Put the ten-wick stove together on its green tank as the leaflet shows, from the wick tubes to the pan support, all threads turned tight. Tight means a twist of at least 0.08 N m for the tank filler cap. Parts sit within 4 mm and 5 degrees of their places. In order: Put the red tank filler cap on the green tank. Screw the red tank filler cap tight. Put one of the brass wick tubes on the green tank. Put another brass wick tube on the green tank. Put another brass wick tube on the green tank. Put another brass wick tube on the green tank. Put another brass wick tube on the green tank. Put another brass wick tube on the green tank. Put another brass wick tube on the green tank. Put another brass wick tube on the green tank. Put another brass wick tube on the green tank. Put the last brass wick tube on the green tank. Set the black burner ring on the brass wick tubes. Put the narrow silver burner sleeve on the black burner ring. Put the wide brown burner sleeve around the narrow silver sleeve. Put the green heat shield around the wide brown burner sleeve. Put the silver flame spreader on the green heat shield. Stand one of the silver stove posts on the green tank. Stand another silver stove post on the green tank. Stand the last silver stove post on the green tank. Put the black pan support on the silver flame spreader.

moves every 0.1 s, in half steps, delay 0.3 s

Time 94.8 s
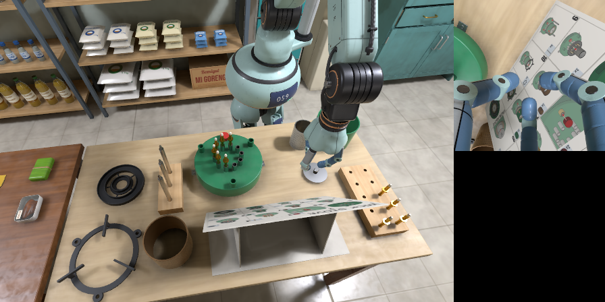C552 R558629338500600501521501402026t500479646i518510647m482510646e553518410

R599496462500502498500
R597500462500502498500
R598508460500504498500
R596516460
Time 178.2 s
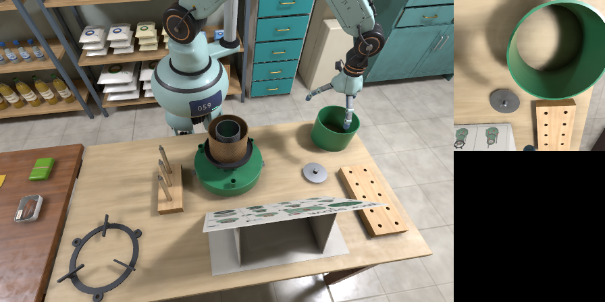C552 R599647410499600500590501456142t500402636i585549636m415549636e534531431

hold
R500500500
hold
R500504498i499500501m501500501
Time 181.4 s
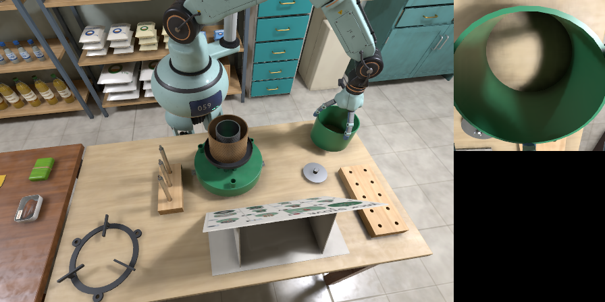C552 R607666412500600500590500456142t500415644i573542645m428541645e543546430

R489412496
R478400492
R463402485
R445412480
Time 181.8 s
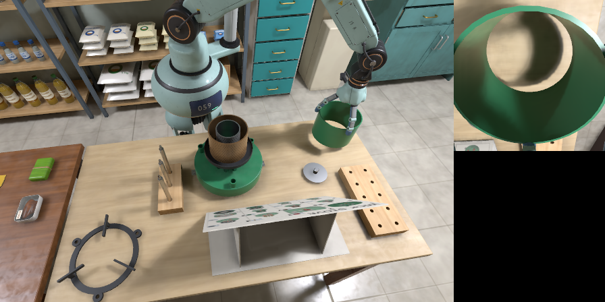C552 R606657412500600500590500457142t500415644i573542645m428541645e541542431

R432420476
R424428474
R419438470
R415444469
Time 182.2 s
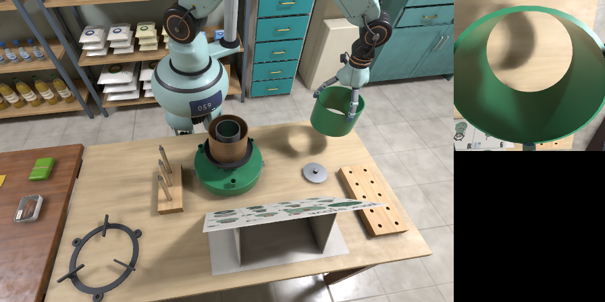C552 R597637408501600499590499457142t500415644i573542645m428541645e530526431

R410448466
R408452466
R406456467
R406460467
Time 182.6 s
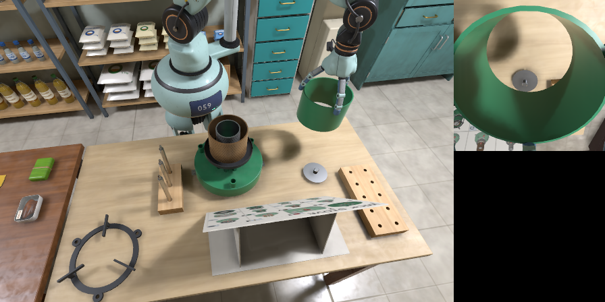C552 R579624402501600500590499457142t500415644i573542645m428541645e514513432

R406462465500500502500
R406462465
R404462463
R404462465
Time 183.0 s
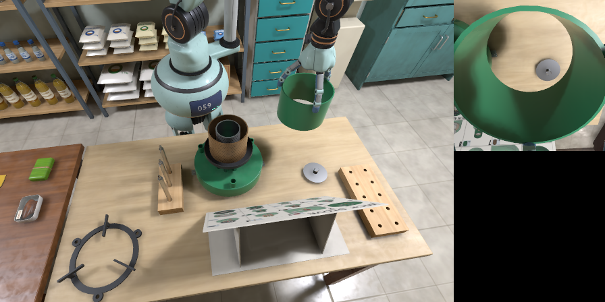C552 R558615395501600500590499457142t500415644i573542645m428541645e498504433

R406462465
R406462465500500502500
R406462465
R406462465
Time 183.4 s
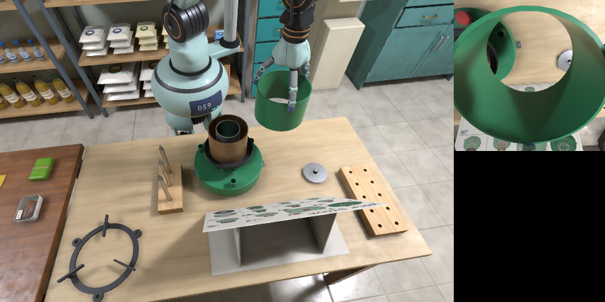C552 R537606387501600500590499457142t500415644i573542645m428541645e484499437

R404464463
R408470464
R419484468
R434502476
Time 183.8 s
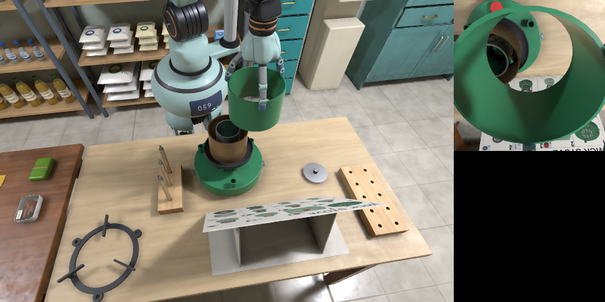C552 R517598380501600500590499457142t500415644i573542645m428541645e474496444

R461532485
R484556491t500515505i476486507m523485507
R495572497
R500580498
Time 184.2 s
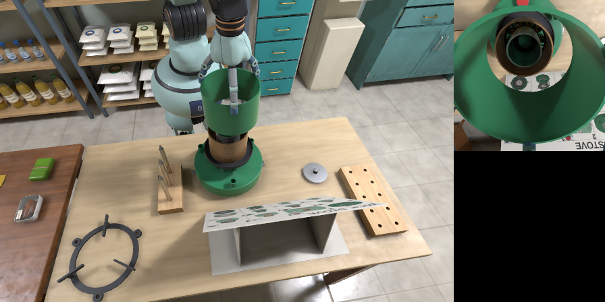C552 R500597374501600500590499457142t500415644i573542645m428541645e470496447

R500578500
R500570500
R500558502
R500548502
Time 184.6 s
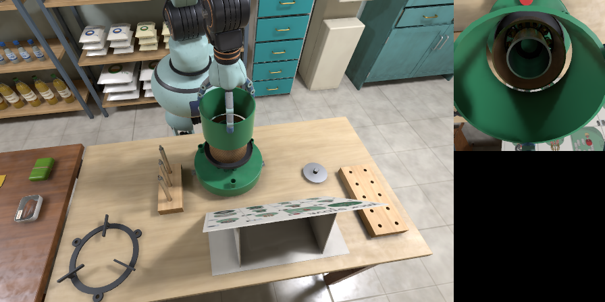C552 R499613373500600500590500457142t500414644i573541645m428540645e473497439

R500542500
R500536500
R500522500
hold
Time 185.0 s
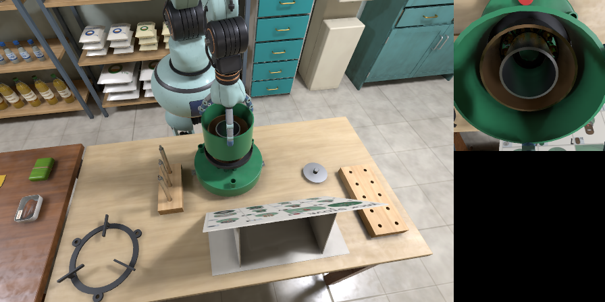C552 R499626373500600500590500457142t500414644i573541645m428540645e477500430

hold
hold
R500500500
R500504500
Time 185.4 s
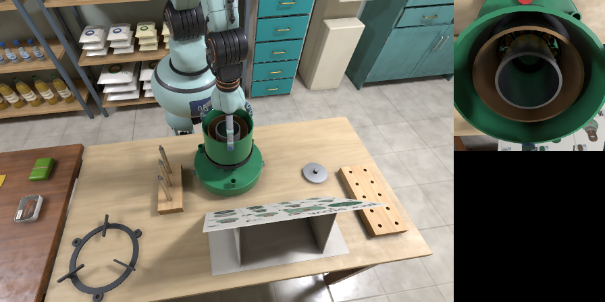C552 R499630373500600500590500457142t500414644i573541645m428540645e479502426

R500506500
R500506500i478487507m524487507
R500508502
R500508502
